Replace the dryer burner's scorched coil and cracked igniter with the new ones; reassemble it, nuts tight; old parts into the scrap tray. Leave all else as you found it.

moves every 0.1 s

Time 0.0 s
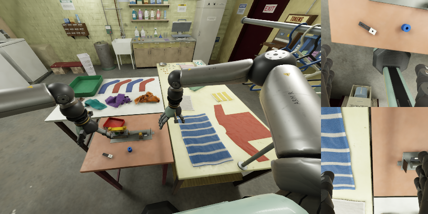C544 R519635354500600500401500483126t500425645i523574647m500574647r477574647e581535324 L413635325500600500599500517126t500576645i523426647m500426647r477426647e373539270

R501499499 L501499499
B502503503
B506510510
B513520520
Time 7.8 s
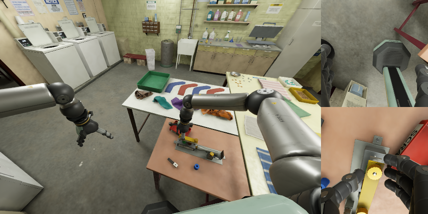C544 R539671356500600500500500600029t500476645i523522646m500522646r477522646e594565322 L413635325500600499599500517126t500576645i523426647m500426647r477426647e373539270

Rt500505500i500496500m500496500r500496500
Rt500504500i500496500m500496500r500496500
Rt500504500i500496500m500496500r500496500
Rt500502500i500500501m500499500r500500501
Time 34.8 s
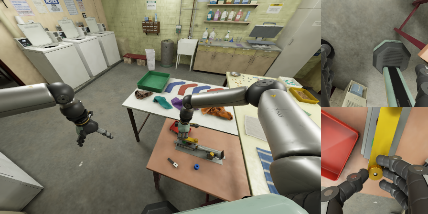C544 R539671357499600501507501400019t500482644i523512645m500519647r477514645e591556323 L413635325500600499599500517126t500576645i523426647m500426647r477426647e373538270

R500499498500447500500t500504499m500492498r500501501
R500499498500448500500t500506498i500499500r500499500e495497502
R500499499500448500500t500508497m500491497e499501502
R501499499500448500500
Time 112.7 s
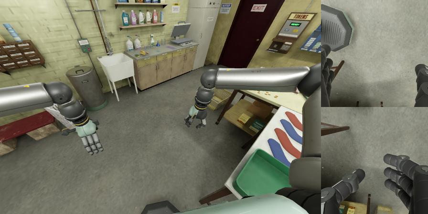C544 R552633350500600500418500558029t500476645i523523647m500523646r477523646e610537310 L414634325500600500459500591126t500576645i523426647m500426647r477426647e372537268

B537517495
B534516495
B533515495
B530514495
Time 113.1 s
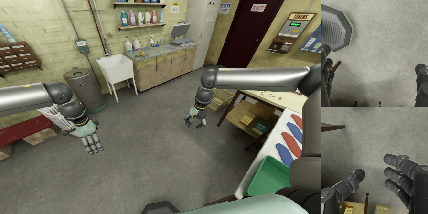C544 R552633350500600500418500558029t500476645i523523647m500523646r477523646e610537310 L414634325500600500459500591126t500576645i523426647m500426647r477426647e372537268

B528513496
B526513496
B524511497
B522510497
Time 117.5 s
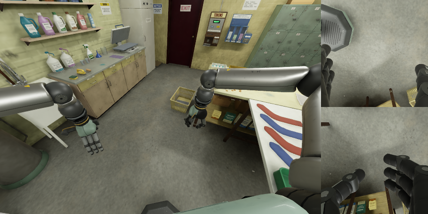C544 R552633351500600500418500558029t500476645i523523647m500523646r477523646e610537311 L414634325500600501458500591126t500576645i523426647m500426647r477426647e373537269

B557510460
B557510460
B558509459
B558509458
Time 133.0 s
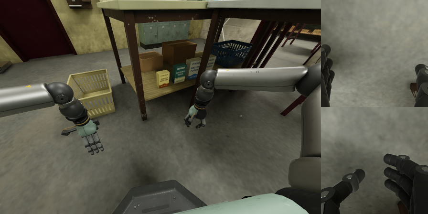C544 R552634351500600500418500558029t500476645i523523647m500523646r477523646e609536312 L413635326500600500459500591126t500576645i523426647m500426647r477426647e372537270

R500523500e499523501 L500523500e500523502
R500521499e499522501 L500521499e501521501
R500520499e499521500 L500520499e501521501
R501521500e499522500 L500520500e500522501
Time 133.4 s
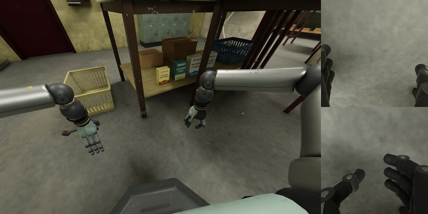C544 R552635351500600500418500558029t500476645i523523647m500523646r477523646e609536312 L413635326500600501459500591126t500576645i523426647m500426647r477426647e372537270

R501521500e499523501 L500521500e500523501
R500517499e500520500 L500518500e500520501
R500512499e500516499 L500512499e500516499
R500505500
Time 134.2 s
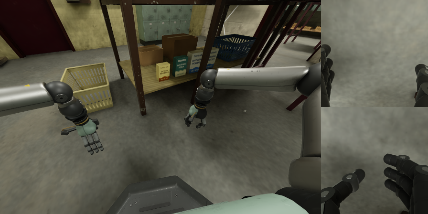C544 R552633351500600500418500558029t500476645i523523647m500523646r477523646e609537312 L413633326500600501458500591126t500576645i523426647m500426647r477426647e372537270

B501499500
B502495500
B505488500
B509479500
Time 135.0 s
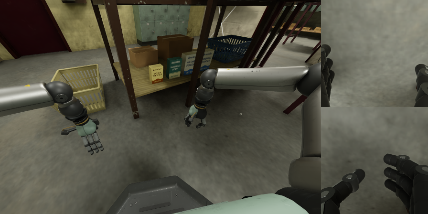C544 R552633351500600500418500558029t500476645i523523647m500523646r477523646e607537310 L414634326500600501459500591126t500576645i523426647m500426647r477426647e370537268

B523447500
B525443500
B526439500
B527437500
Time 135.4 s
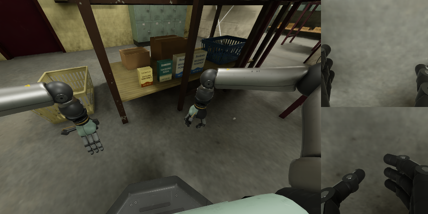C544 R552633351500600500418500558029t500476645i523523647m500523646r477523646e606537310 L413634326500600500459500591126t500576645i523426647m500426647r477426647e369537268

B528436501
B529434501
B527436500
B527437500
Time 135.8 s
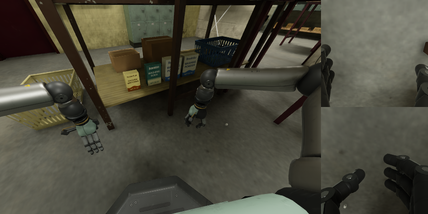C544 R552633351500600500418500558029t500476645i523523647m500523646r477523646e606537310 L413634326500600500458500591126t500576645i523426647m500426647r477426647e369537268

B526441500
B524444500
B522448500
B520453500
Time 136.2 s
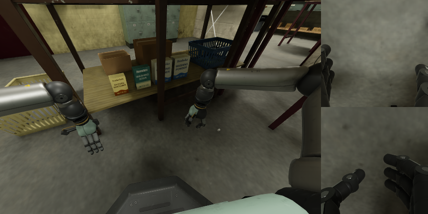C544 R552633351500600500418500558029t500476645i523523647m500523646r477523646e607537310 L413633326500600500458500591126t500576645i523426647m500426647r477426647e370537268

B517461500
B514468500
B511475500
B508482500
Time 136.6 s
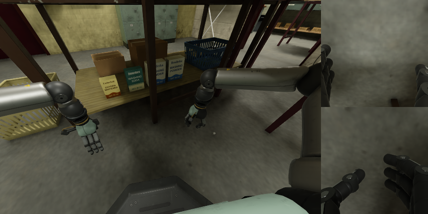C544 R552633351500600500418500558029t500476645i523523647m500523646r477523646e608537311 L413633326500600500458500591126t500576645i523426647m500426647r477426647e371537269

B504490500
hold
hold
hold
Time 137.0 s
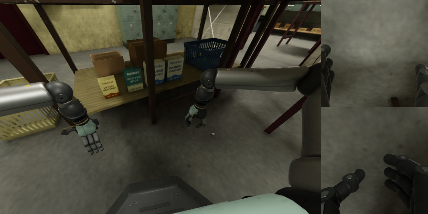C544 R552633351500600500418500558029t500476645i523523647m500523646r477523646e609537312 L413634326500600501458500591126t500576645i523426647m500426647r477426647e372537270

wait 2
Rt500498501i500503501m500502501r500503501
Rt500486504i500520504m500513503r500520504
Rt500472505i500551499m500531504r500542502
Rt500459502i500561491m500543501r500561491
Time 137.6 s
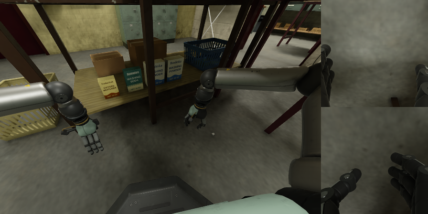C544 R552633351500600500418500558053t500465648i523543651m500535650r477542651e609537312 L413634326500600501458500591126t500576645i523426647m500426647r477426647e372537270

Rt500462498i500552484m500539497r500559480
Rt500474496i500530486
Rt500484495i500514491
Ri500511492r500508493
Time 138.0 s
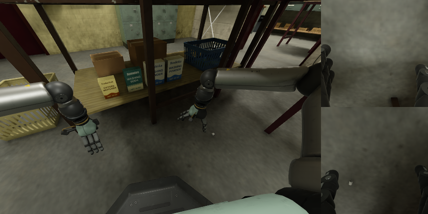C544 R552633351500600500418500558126t500430647i523595636m500573647r477599632e609537312 L413634326500600501458500591126t500576645i523426647m500426647r477426647e372537270

Ri500508493
R504502501500501500500t500500499m500497500
R513507504500503500500t500505500m500494500
R520511506501505501500t500509500m500491500
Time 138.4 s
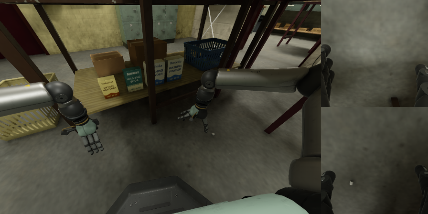C544 R554634352500600500420500559125t500428645i523599632m500570647r477602629e610538311 L413634326500600501459500591126t500576645i523426647m500426647r477426647e372537270

R523513508501505501500t500510499m500490499
R524514508500505500500t500510499m500490499
R524514508500506500500t500508499i500504496m500490499
R524513508501506500500t500506500m500490500
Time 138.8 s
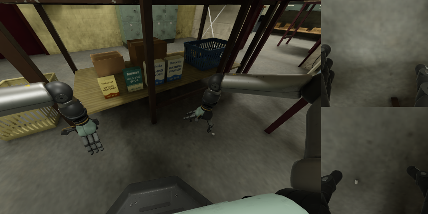C544 R564640355499600500425499566101t500439645i523598633m500557647r477602629e615542309 L413634326500600501459500591126t500576645i523426647m500426647r477426647e372537270

R525514508501505500500t500506500m500490500
R524515508501505501500t500506500m500489500e508506494
R523513509501506501500t500508500m500488500
R524513509501506500500t500508500m500488500
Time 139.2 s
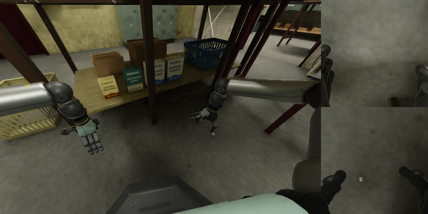C544 R575647359498600501430498572082t500446645i523598633m500545646r477602629e619545306 L413634326500600501458500591126t500576645i523426647m500426647r477426647e372537270

R524514508501505500500t500509500m500488500
R524514507501505500500t500509500m500488500
R523513508501506500500t500509500m500488500
R524514508501506500500t500509500m500488500
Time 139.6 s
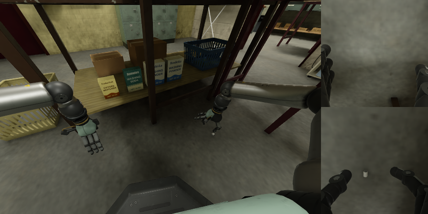C544 R585653363498600502437497577058t500455645i523598633m500531647r477602629e621549304 L413634326500600501458500591126t500576645i523426647m500426647r477426647e372537270

R524514508501505500500t500509500m500495500
R525514508501505500500t500510500m500495500e503513498
R524513509501506500500t500511500
R523513508501506500500t500512500
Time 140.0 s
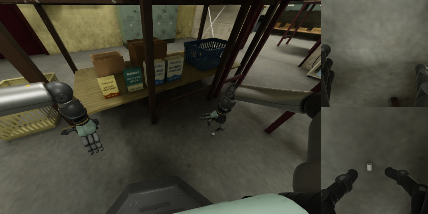C544 R596660367498600503444496582041t500465645i523598633m500523647r477602629e622554304 L413634326500600501459500591126t500576645i523426647m500426647r477426647e372537270

R522513508501505501500t500504499m500494499
R522515507501505501500t500516495i500502498m500475490r500499502
R520517507501505500500t500503500i500504496m500501500r500500501
R515517505500505500500t500502500m500503501
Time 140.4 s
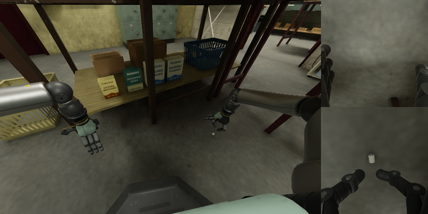C544 R605667370497600504450495586014t500477643i523597634m500509642r477603629e621557304 L413634326500600501459500591126t500576645i523426647m500426647r477426647e372537270

R510516503t500499502m500513505
R505514502m500507502
R503514501
R502514500r500501499
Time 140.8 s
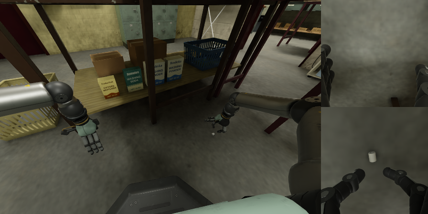C544 R608674371497600504452495588028t500476645i523597634m500522647r477602630e619561306 L413634326500600501458500591126t500576645i523426647m500426647r477426647e372537270

R501514500
R500511500
hold
R500500500
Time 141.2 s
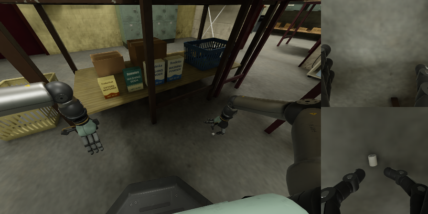C544 R608679371497600504452495588029t500476645i523597634m500522647r477601630e618564307 L413634326500600501459500591126t500576645i523426647m500426647r477426647e372537270

hold
hold
R498504498501497499500
R496509497501495500500
R496512497500496500500
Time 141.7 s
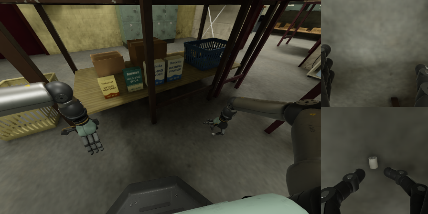C544 R608681371497600505449495586029t500476645i523597634m500522647r477601630e618565307 L413634326500600501459500591126t500576645i523426647m500426647r477426647e372537270

R498512499e493505505
R499512499e493505505
R500510500
R500508500
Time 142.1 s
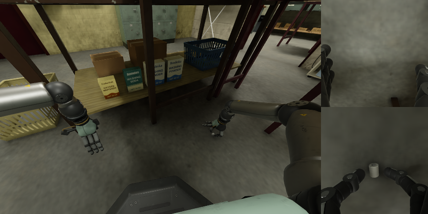C544 R607687370497600504448495585029t500476645i523597634m500522647r477601630e616568309 L413634326500600501459500591126t500576645i523426647m500426647r477426647e372537270

R500506500
hold
hold
Rt500504500m500496500
R500499500t500507500m500493500
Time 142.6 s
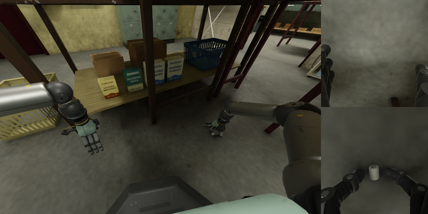C544 R607688371498600504448495585028t500476645i523597634m500522647r477601630e615569309 L413634326500600501458500591126t500576645i523426647m500426647r477426647e372538270

Rt500510500m500490500
Rt500503499m500497499r500501499
Rt500506498i500503498m500492497r500499501
Rt500507497i500499501m500490496r500495504
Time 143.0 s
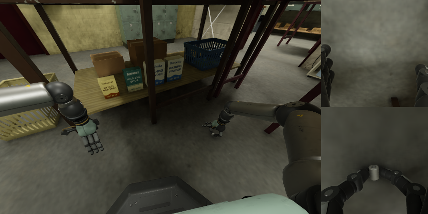C544 R607688371497600504448495585014t500483644i523598633m500514646r477601631e615568309 L413634326500600500459500591126t500576645i523426647m500426647r477426647e372537270

R500496499t500507498i500495504r500492506
R500492499i500493505r500493506
R500489500i500493505r500493505
R500488501r500493504
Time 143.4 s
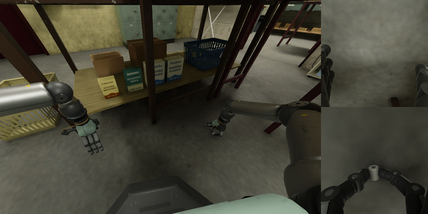C544 R607686370497600504448495585011t500484644i523592638m500513645r477593637e616567308 L413634326500600501459500591126t500576645i523426647m500426647r477426647e372537270

R500487500i500494504r500494504
R500486499r500494504
R500490500r500493504
Rr500496502
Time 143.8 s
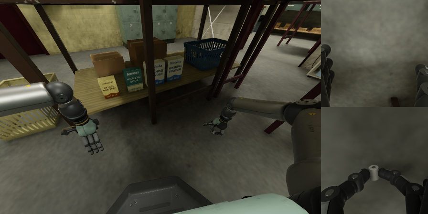C544 R607681370497600505448495585011t500485644i523586642m500513646r477585642e618565307 L413634326500600501458500591126t500576645i523426647m500426647r477426647e372537270

hold
Rr500498501
B500501500
B498504500
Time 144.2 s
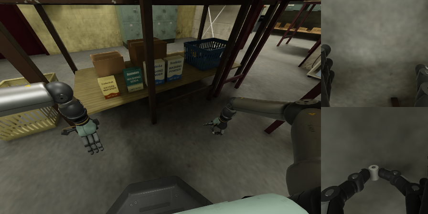C544 R607681370497600504448495585011t500485644i523586642m500513646r477581644e618564307 L413634326500600500458500591126t500576645i523426647m500426647r477426647e372537270

B495510500
B491518500
B488527500
B485534500
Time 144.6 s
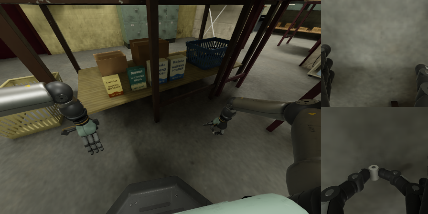C544 R607681370497600504448495585011t500485644i523586642m500513646r477581644e619564308 L413634326500600500458500591126t500576645i523426647m500426647r477426647e374537271

B482540500
B479546501
B476551501
B474556501
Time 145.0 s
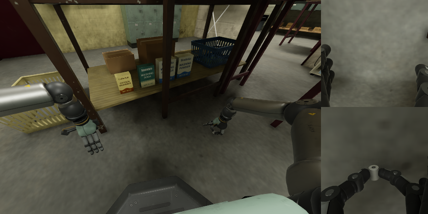C544 R607681370497600504448495585011t500485644i523586642m500513646r477581644e621564309 L413634325500600500458500591126t500576645i523426647m500426647r477426647e375537272

B473558500
B472561500
B472562500
B471565501
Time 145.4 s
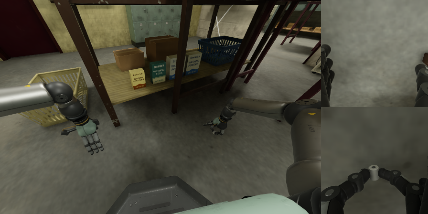C544 R607681370497600504448495585011t500485644i523586642m500513646r477581644e621565309 L413634326500600501459500591126t500576645i523426647m500426647r477426647e375537272

B470566501
B470564500
B472561500
B473559501
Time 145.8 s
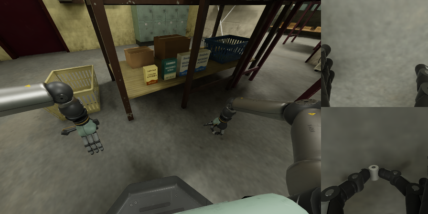C544 R607681370498600504448495585011t500485644i523586642m500513646r477581644e621565309 L413634326500600501459500591126t500576645i523426647m500426647r477426647e375537272

B475555501
B477551500
B479545500
B482539500
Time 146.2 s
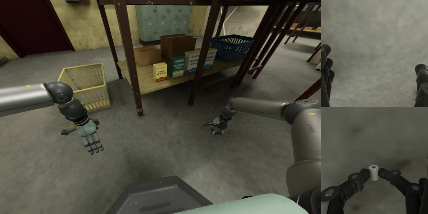C544 R607681371498600504448495585011t500485644i523586642m500513646r477581644e620565308 L413634326500600501459500591126t500576645i523426647m500426647r477426647e374537271

B485533500
B488527500
B491519501
B495511500
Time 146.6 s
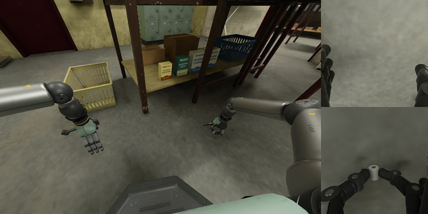C544 R607681371498600504448495585011t500485644i523586642m500513646r477581644e619565308 L414634326500600501459500591126t500576645i523426647m500426647r477426647e373538271

hold
hold
hold
hold
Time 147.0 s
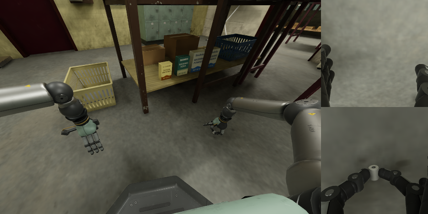C544 R607681370497600504448495585011t500485644i523586642m500513646r477581644e618565307 L413634326500600500458500591126t500576645i523426647m500426647r477426647e372537270

R500497500
R498487499
R495476498
R488470494500502500500
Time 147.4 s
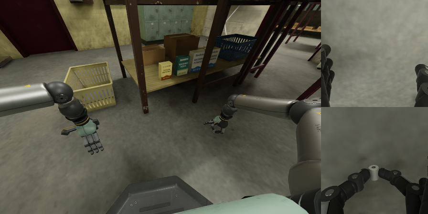C544 R606674370497600505448495585011t500485644i523586642m500513646r477581644e620562306 L413634326500600501459500591126t500576645i523426647m500426647r477426647e372537270

R480470490500504500500
R473470487500505500500
R469472485500505500500
R467473484500505500500e503488497 Le501499501
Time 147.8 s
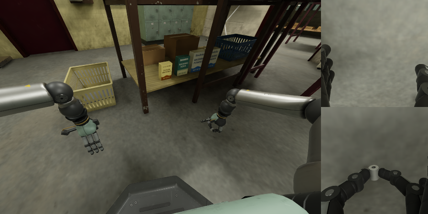C544 R594662364498600505454494589011t500485644i523586642m500513646r477581644e624557301 L413634326500600500458500591126t500576645i523426647m500426647r477426647e372537270

R467473484499506500500
R468472485499506500500
R468473485500505500500
R467473484500505500500
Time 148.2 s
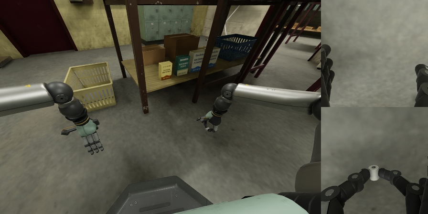C544 R580651357499600506462494592011t500485644i523586642m500513646r477581644e625552301 L413634326500600501459500591126t500576645i523426647m500426647r477426647e372537270

R468474484499505501500
R467473485499505501500
R468473485500505500500e489482509
R468473484500505500500e486475510
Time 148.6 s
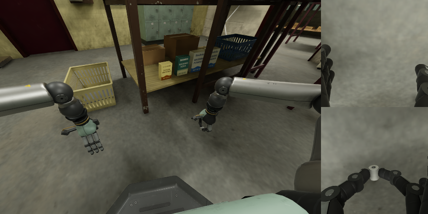C544 R566639350499600505469494595011t500485644i523586642m500513646r477581644e622547303 L413634326500600500459500591126t500576645i523426647m500426647r477426647e372537270

R470474485500505500500e485472509
R473478487499505500500
R479482490499504500500
R488490494
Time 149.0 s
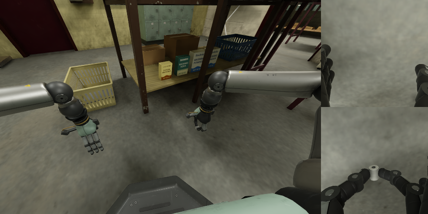C544 R555631345499600505476495597011t500485644i523586642m500513646r477581644e617538306 L413634326500600501459500591126t500576645i523426647m500426647r477426647e372537270

R496496497
hold
R500499500
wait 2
R500499501
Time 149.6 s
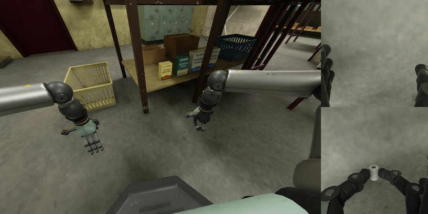C544 R555630345499600505475495597011t500485644i523586642m500513646r477581644e616538306 L413634326500600501459500591126t500576645i523426647m500426647r477426647e372537270

hold
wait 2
R500499500
R500497500e499496500 L500496500e500499501
R500493500e499492500 L500493500e500495501
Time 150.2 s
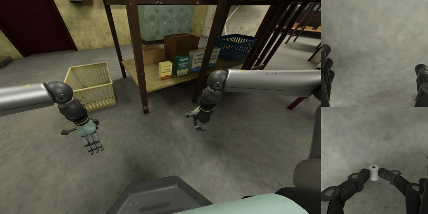C544 R555630345499600505475495597011t500485644i523586642m500513646r477581644e616537306 L413633326500600500459500591126t500576645i523426647m500426647r477426647e372537270

R500489500e500490501 L500489500e500491501
R500487500e500488501 L500487499e500487501
R500484500e500484501 L500484499e500484501
R500480499e500481500 L500480500e501481501
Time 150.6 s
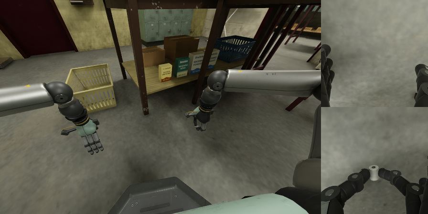C544 R555630345499600505475495597011t500485644i523586642m500513646r477581644e616538307 L413634325500600500458500591126t500576645i523426647m500426647r477426647e372537270

R500477499e500480500 L500477500e501480501
R500475500e500479499 L500475500e500479500
R500476500e500480500 L500476499e500480500
R500478499e500481500 L500478499e500481501
